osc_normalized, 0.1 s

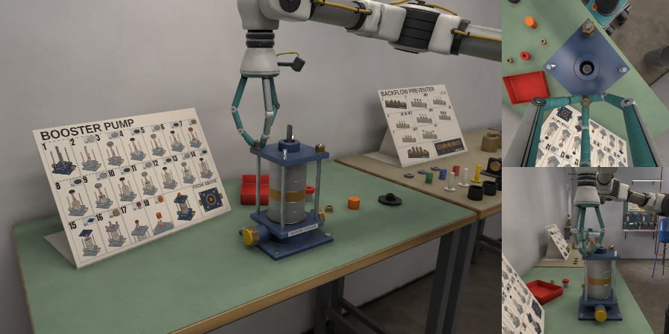R 540 253 231, 0 0 -100, -21 98 0, 13, tips 0 -13 198, 12 6 199, -11 7 199. Camera -149 811 458, 75 -58 -31, -61 -79 1

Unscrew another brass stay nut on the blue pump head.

[-0.002, 0.000, 0.003, 0.001, 0.001, 0.338, 1.00, 0.000, 0.000, 0.000, 0.000, 0.000, 0.000, 0.000, 0.000, 0.000]
